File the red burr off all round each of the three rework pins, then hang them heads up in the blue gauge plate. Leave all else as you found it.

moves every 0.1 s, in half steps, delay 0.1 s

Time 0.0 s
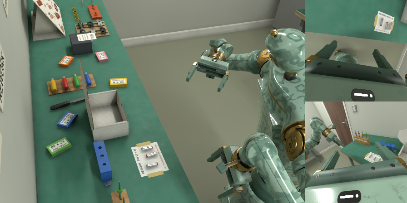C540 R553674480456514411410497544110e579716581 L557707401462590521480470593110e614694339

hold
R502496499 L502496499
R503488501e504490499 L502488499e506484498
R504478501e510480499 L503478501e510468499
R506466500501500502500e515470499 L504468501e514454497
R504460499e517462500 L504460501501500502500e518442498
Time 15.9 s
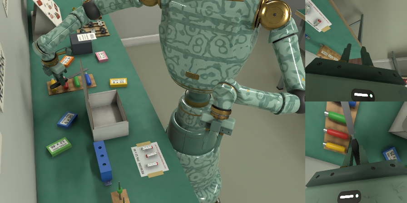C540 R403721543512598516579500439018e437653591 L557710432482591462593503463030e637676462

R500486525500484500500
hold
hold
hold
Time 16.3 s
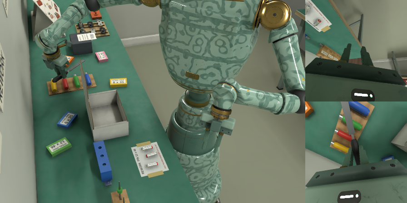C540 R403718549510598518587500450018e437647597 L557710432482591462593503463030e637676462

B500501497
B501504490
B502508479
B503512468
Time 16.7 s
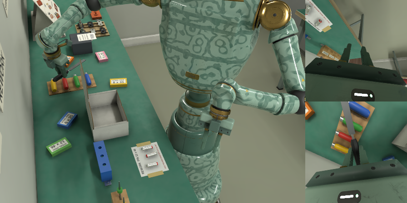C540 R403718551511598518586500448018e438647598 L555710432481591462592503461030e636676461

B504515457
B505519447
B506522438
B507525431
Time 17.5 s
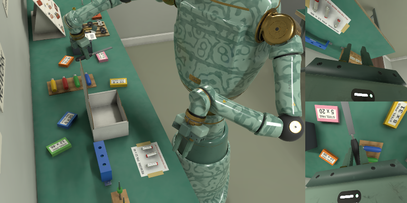C540 R427718592516598513562500422018e473647623 L527710428469591471573503431030e615676429

B509528419
B508528421
B508526426
B507525431
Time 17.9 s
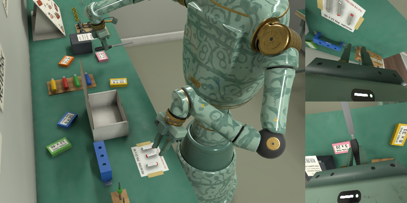C540 R449718614518598509542500409018e501647633 L509710431464591479555503416030e595676412

B506522439
B505519447
B505515457
B503512467
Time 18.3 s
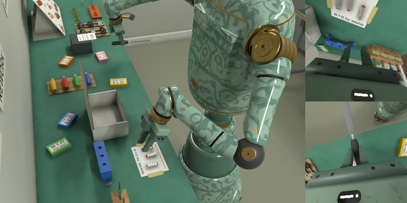C540 R469718627520598505526500403018e525647636 L496710435460591486539503408030e576676401

B502508478
hold
hold
hold
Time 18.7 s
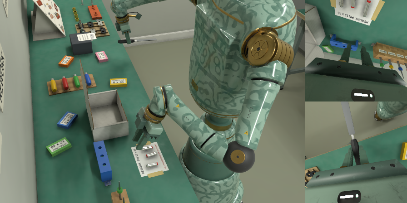C540 R475718630520598504521500402018e534647637 L492710437460591488535503406030e568676398

hold
hold
R501498485497484503500
R501500472492468507500
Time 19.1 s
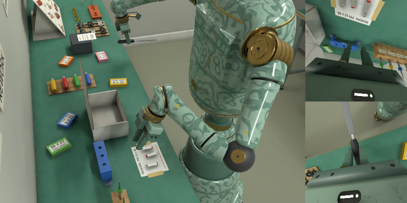C540 R475718629520598504522500402018e534647637 L492710437460591488535503406030e568676399

R501502460489454510500
R499500454485444512500e522524497
R499500443486434513500e525534493
R499500437487426517500
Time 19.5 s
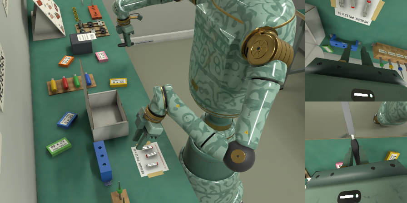C540 R475718621511599501556495417018e537650637 L492710437460591488535503406030e568675399

R500502432488420521500
R498500429491418522500
R498500429495416523500e523542481
R498500427498414524500
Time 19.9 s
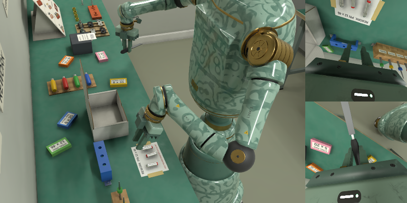C540 R475719606497600497593501462018e543657635 L492710437460591488535503406030e568676399

R498500427500416525500
R498500429503416527500
R498500429505416528500e519534481
R498500429508416529500e516534480
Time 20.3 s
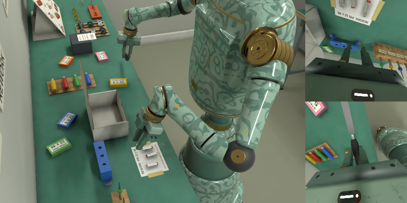C540 R474719591483598491595519523018e547664631 L492710437460591488535503406030e568676399

R500500426512418530500e511526482
R500498428517420530500e507520485
R498498429520420533500e504518486
R498502429520420533500e500516487
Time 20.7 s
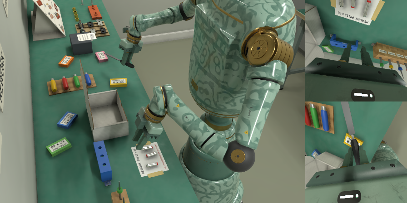C540 R474719576469594487560531574018e549670627 L492710437460591488535503406030e568675399

R498508429524422534500e497516486
R501512430527424535500e497516486
R503522435530426536500e497516486
R504532444531430536500e500514487
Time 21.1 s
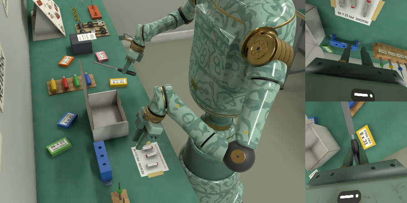C540 R473721561455587482503522597018e548674624 L492710437460591488535503406030e568676399

R503540454528442531500e500512487
R503542465521456522500e502512487
R505542477513476512500
R505540485
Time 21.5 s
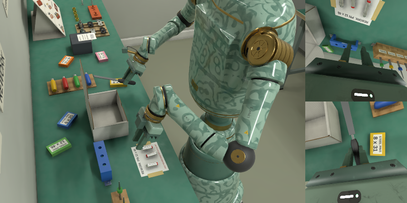C540 R474729552446581478464501593018e548677621 L492710437460591488535503406030e568676399

R506532492
R504526494
R501524497
R499524498
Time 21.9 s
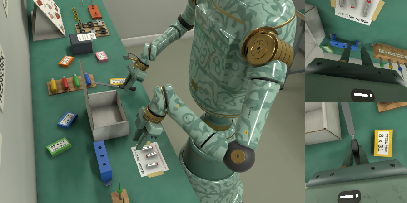C540 R474736550446581478463500593018e549680618 L492710437460591488535503406030e568676399

R497518499
R499512498
R500512500
R500510500
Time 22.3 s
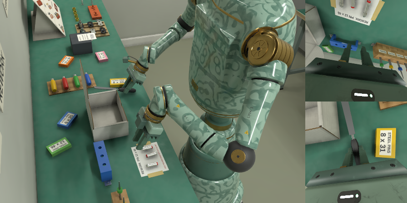C540 R474739550446581478463500593018e549681616 L492710437460591488535503406030e568675399

R501508502
R503508501
hold
hold
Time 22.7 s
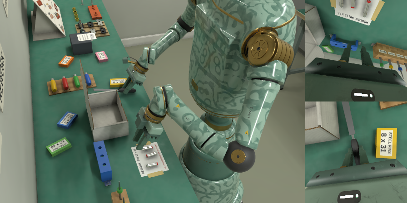C540 R473740550445581478463500593018e549681616 L492710437460591488535503406030e568676399

hold
R503508501
R503512501 L502500499
R503512501
